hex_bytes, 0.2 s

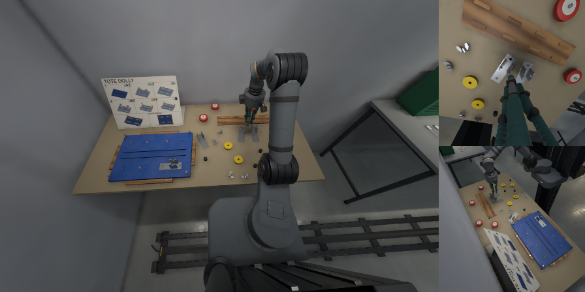R 169 622 595, 0 100 -2, 38 1 93, 21. Base. Camera 734, 0 83 56, 100 0 0

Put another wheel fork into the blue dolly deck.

71E91D8E280280A850D6B800800800
